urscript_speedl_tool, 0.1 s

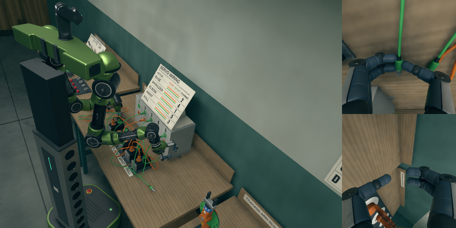R 144 1124 1132, 79 57 23, 47 -81 36, 30, tips 0 -24 129, 12 22 130, -12 23 130. L -286 1350 1727, 13 99 -1, -24 4 97, 7, tips 0 12 126, 12 -12 130, -12 -12 130. Base. Camera 1359, 7 59 81, 99 -11 0

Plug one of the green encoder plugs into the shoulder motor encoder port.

speedl(in_tool([0.000, 0.000, 0.000, 0.00, 0.00, 0.00]), a=5) # right
rq_move(195) # right
set_thumb([0.000, 0.000, 0.000]) # right
set_index([0.000, 0.000, 0.000]) # right
set_middle([0.000, 0.000, 0.000]) # right
speedl(in_tool([-0.029, -0.011, -0.208, 0.00, 0.00, 0.00]), a=5) # left
rq_move(255) # left
set_thumb([0.000, 0.030, 0.030]) # left
set_index([0.000, -0.021, 0.014]) # left
set_middle([0.000, -0.020, 0.009]) # left
set_base([0.000, 0.000, 0.00])
